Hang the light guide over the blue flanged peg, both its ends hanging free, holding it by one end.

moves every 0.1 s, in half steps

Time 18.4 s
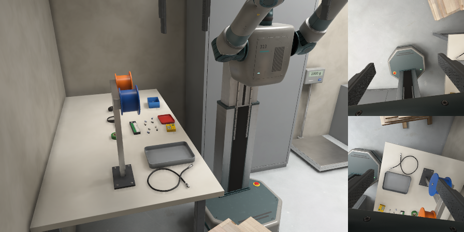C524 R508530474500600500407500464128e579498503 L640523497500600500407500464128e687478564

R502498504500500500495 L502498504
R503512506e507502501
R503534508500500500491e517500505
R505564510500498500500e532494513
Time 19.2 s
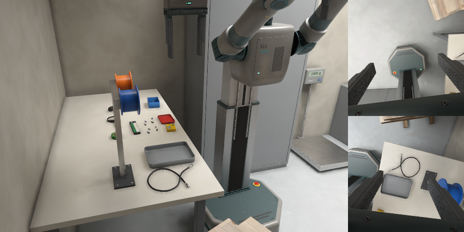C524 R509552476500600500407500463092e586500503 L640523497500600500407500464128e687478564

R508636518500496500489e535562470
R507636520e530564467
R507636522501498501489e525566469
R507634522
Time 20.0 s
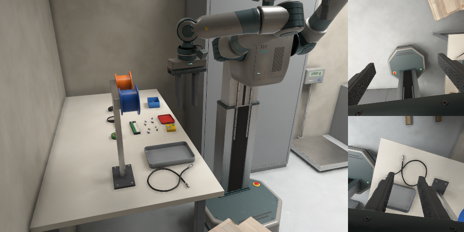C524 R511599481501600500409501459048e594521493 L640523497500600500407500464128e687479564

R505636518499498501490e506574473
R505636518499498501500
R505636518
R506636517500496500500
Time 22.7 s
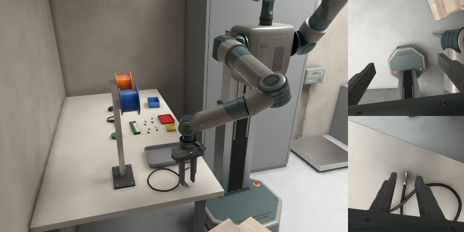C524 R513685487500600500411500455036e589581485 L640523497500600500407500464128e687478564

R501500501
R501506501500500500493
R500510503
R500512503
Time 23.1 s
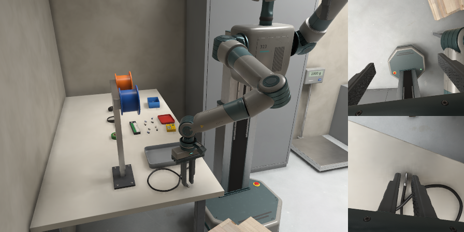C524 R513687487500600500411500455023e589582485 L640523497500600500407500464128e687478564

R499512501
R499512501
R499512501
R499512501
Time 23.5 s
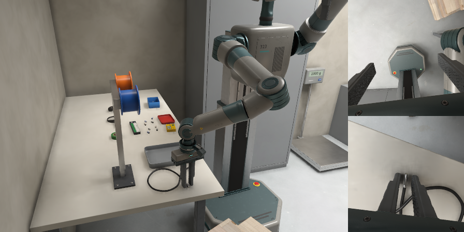C524 R512689487500600500411500455023e588584485 L640523497500600500407500464128e687478564

R500510500500502500500
R501510501
R501508501
R500498503
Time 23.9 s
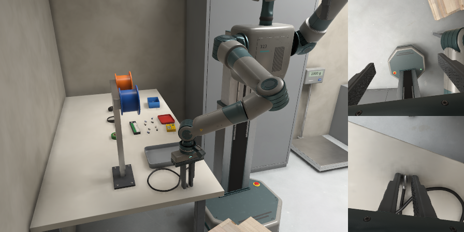C524 R512690487500600500410500456023e588584485 L640522497500600500407500464128e687478564

hold
hold
hold
hold
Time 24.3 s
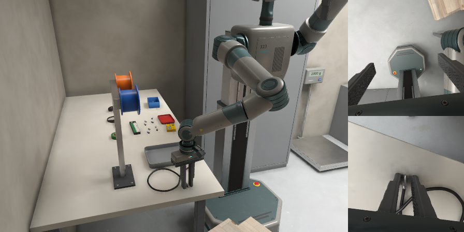C524 R512690487500600500410500456023e588584485 L640523497500600500407500464128e687479564

hold
R501498501500500500477
R501496501
hold
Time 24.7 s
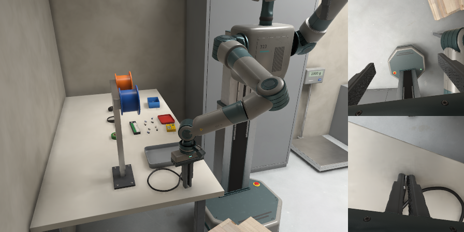C524 R512690487500600500410500456009e588584485 L640523497500600500407500464128e687478564

hold
hold
hold
R502474504
R502450504499502501500
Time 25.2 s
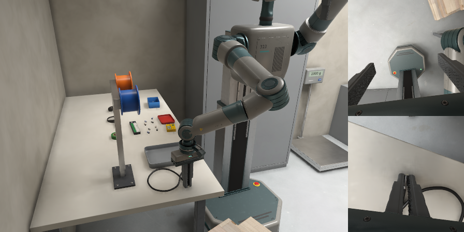C524 R512689487500600500410500456009e588584485 L640523497500600500407500464128e687478564

R499418504497510506500
R497398506496520510500
R495378506496526513500
R492368509495530514500
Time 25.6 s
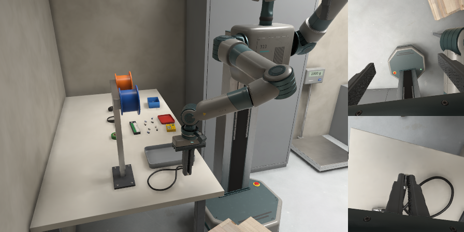C524 R512671487494600498406494466009e592573485 L640523497500600500407500464128e687478564

R484362512494532516500
R480362517492534517500
R471362520491534516500e529406513
R470364521491534516500e516408515
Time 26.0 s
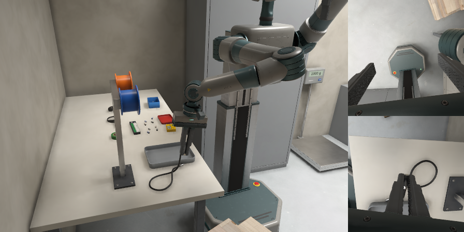C524 R508648489484599495403484485009e598557486 L640523497500600500407500464128e687479564

R464364524489534515500
R460366526489534515500
R456368528488534516500
R453368528488534516500
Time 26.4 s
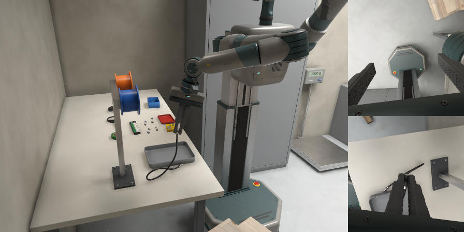C524 R501626493475596492403475506009e599542489 L640523497500600500407500464128e687478564

R452368526487532515500e501426520
R450368528487532515500e498428520
R448370528484532515500e492432520
R442372528484532515500e492440517
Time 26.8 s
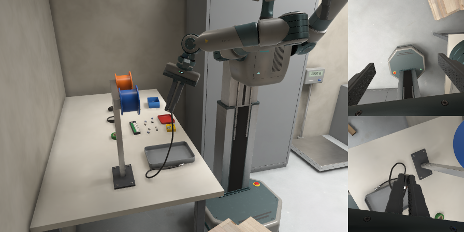C524 R492604497465593490409469526009e598529492 L640523497500600500407500464128e687478564

R440372527484532515500e488446516
R437372524484532515500e484448515
R436372523481532515500
R434374522479530514500
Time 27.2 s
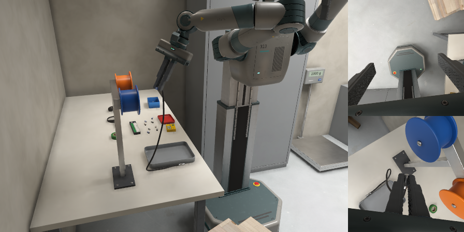C524 R481583500456589487418466546009e595519495 L640523497500600500407500464128e687478564

R432374519479530514500
R427376515479530514500
R423380511478530515500e461466508
R418384507477528514500
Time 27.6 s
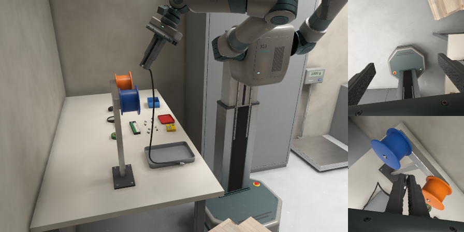C524 R469563502447583485430467563009e588512496 L640523497500600500407500464128e687478564

R414390500477528514500
R409398496477526514500
R409416490481522512500
R416434486485514508500
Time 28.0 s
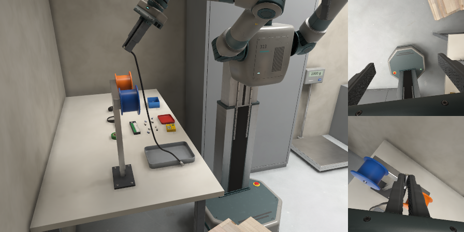C524 R454547501439578484443471577009e578507496 L640523497500600500407500464128e687479564

R429454486490508505500
R443468489
R464482495e473494500
hold
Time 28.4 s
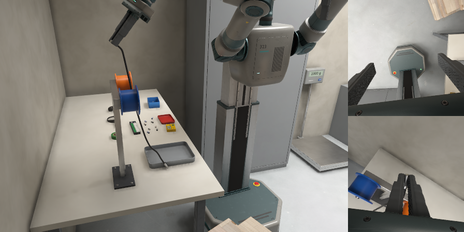C524 R444542498438577483445473579009e568505496 L640523497500600500407500464128e687479564

hold
hold
hold
hold
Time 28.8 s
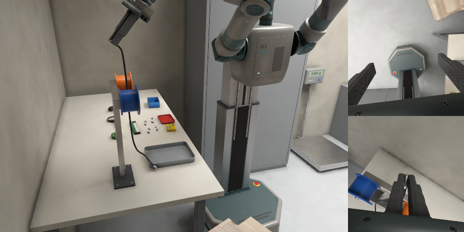C524 R444542498438576483445473579009e568504497 L640523497500600500407500464128e687479564

hold
hold
R500496506
hold
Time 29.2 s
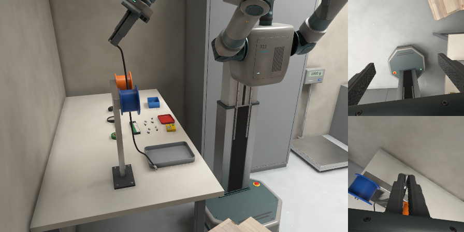C524 R444542498438577483445473579009e568504497 L640523497500600500407500464128e687479564

hold
hold
R502498504
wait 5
R503498500
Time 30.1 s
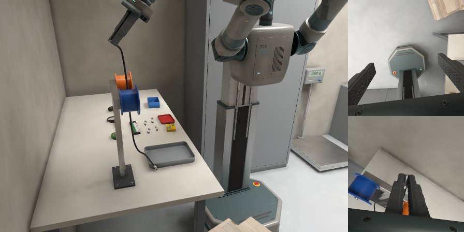C524 R444542499438577483445473579009e568504497 L640523497500600500407500464128e687479564

R509498484506496503500
R517500461512492505500
R524504432517488508500
R531512412523484510500
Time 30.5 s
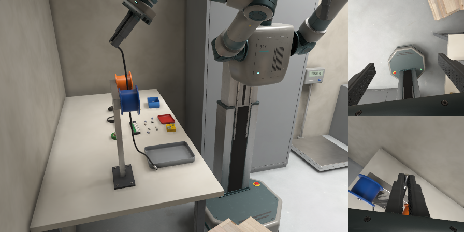C524 R446543491436576485442466574009e571508494 L640523497500600500407500464128e687479564

R535524399529480513500
R539536395535478513500
R539550395537476512500e542590468
R538560402539476511500
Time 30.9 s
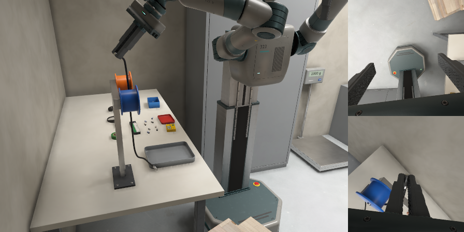C524 R452549473432573492437448557009e578522489 L640523497500600500407500464128e687479564

R535570411537476510500
R534578420539478508500
R531586431539478508500
R527592443541478508500
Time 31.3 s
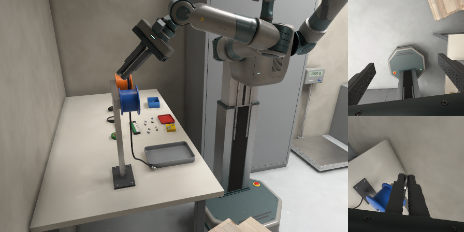C524 R458563459429571500434434535009e583537485 L640523497500600500407500464128e687478564

R523596456541478505500
R518598468543478504500
R516600479543480501500
R514600488543480501500e507578495
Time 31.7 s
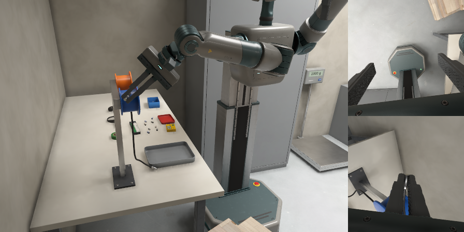C524 R461580453427568509433427509009e585553482 L640523497500600500407500464128e687478564

R512602492543480501500e506576497
R511604497542480498500
R510608501544482496500
R509612505544484496500
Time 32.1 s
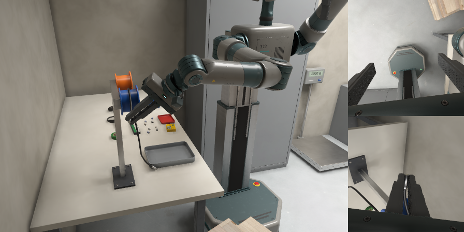C524 R463598452426565518433428482009e585565482 L640523497500600500407500464128e687478564

R506618511545484495500
R506622517544484494500
R505628524543484491500
R504628531542484490500e488576510
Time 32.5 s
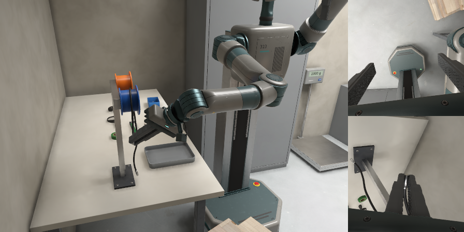C524 R463620455426561528433438458009e584580483 L640523497500600500407500464128e687478564

R502626537542484487500e484572512
R502622540540486488500e481570512
R501610541538488488500
R502598537532490489500
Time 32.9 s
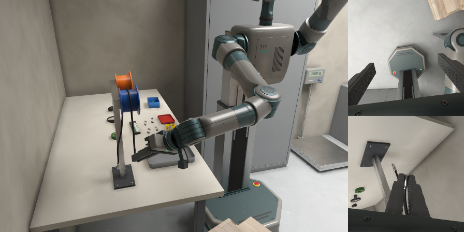C524 R463640461428558537434455440009e581592485 L640523497500600500407500464128e687478564

R501578531525492490500
R501560525519494491500
R499536518513496495500
hold
